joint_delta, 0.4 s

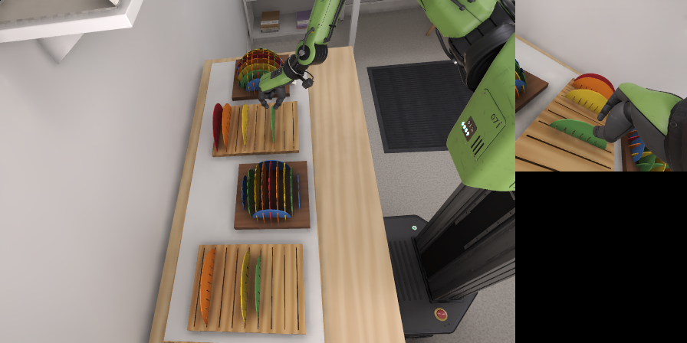R joints -50 127 115 -31 134, 503 -366 114, 13 1 -99, 98 -15 12, 5, tips 15 33 124, 16 61 125, 6 44 74, -10 40 66. Torso joints 735. Base. Camera 451 337 843, 12 -53 -84, -99 2 -15

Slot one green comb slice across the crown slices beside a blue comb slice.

R444552470511556499t500500500i500500500m500500500r500500500 B500500500
